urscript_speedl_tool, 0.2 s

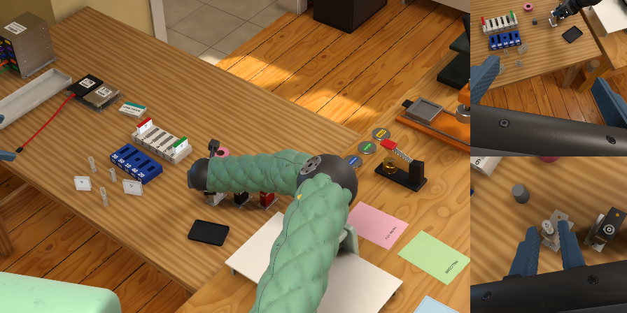R -139 1499 1522, -1 75 66, 100 -1 3, 23. L -576 1135 1315, 67 64 39, 38 16 -91, 110. Camera 1571, -3 68 73, 100 5 0

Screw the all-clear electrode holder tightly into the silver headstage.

speedl(in_tool([0.008, 0.005, -0.008, 0.30, -0.60, -0.37]), a=5) # right
rq_move(201) # right
speedl(in_tool([-0.001, -0.001, -0.004, 0.00, 0.00, 0.00]), a=5) # left
rq_move(0) # left
